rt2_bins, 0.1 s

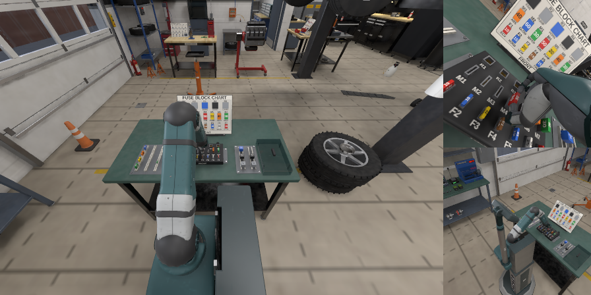R 67 -592 65, 0 0 -100, -1 -100 0, 17, tips 17 25 107, 17 69 109, 7 45 63. Base. Head -90 47. Camera -60 93 817, 0 -69 -73, -100 0 0

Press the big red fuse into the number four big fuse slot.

0 128 133 134 128 128 128 195 129 129 127 128 128 128 128 128 130 128 128 128 128 128
